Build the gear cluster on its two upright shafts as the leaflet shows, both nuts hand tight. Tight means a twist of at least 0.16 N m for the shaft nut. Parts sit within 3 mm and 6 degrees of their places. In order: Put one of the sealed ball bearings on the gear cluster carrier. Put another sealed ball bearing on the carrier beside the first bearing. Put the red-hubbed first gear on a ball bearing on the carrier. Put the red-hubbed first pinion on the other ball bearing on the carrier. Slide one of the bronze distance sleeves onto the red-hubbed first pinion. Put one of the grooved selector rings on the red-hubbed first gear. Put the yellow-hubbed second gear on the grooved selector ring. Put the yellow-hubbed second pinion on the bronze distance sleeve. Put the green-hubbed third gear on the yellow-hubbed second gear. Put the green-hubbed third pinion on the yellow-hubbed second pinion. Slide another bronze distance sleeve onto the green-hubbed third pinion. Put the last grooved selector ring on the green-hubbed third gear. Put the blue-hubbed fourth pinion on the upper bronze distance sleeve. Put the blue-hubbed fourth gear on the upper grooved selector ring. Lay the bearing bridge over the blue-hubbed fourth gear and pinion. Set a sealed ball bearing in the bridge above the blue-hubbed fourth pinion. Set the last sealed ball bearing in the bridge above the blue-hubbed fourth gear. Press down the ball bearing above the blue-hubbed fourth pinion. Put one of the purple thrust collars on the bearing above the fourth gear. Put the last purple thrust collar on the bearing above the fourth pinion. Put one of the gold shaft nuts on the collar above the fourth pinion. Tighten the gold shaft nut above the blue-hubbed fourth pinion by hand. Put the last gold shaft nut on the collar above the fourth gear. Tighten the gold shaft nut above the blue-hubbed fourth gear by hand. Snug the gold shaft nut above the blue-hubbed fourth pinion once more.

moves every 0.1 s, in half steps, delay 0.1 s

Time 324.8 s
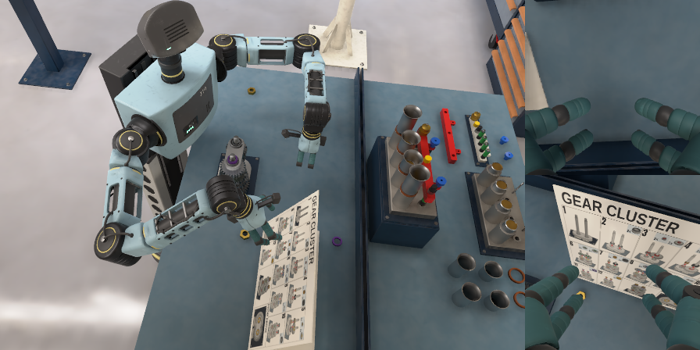C557 R510738367549586511520501402070t519457630i519543631m481543631r481458631e419729349 L547774447499600500519500598039t519528612i519472612m481473611r481527611e542724523

L627572524499488497500
L626568523499488497500
L619558522500488496500
L595542518500490496500
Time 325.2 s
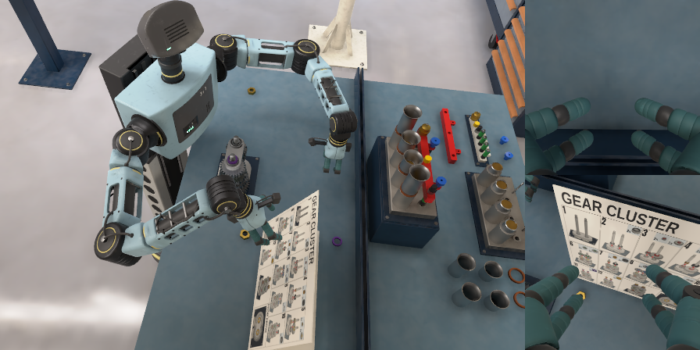C557 R510738367549586510520501402070t519457630i519543631m481543631r481458631e419729349 L570787450498600500512501599039t519528612i519472612m481473611r481527611e542729522

L565528511500492496500
L534514506
hold
hold
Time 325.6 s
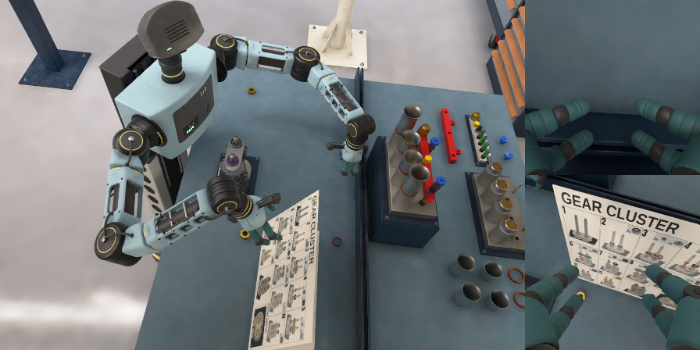C557 R510738367549586511520501402070t519457630i519543631m481543631r481458631e419729349 L584793453499600500506500600039t519528612i519472612m481473611r481527611e541731517

hold
hold
hold
hold
L498498499
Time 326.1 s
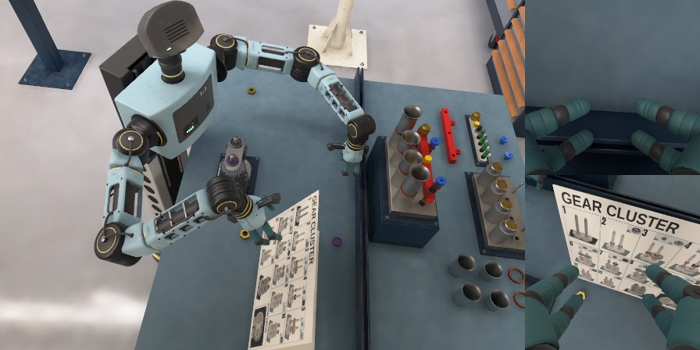C557 R510738367549586511520501402070t519457630i519543631m481543631r481458631e419729349 L584793453500600499506501600039t519528612i519472612m481473611r481527611e541732517

hold
hold
hold
B500499500
B503493500
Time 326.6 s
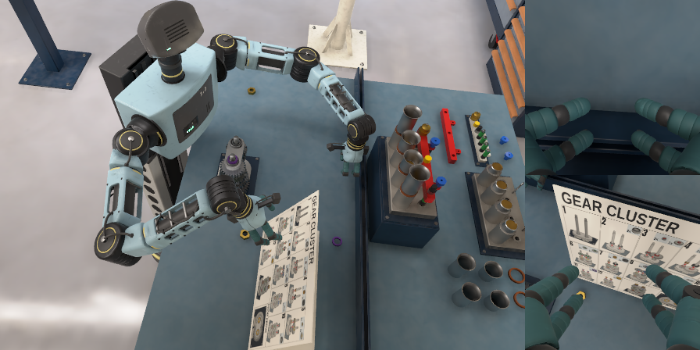C557 R510738367549586511520501402070t519457630i519543631m481543631r481458631e419729349 L584793452500600499506501600039t519528612i519472612m481473611r481527611e541732517

B507483500
B512471500
B517460500
B520451499
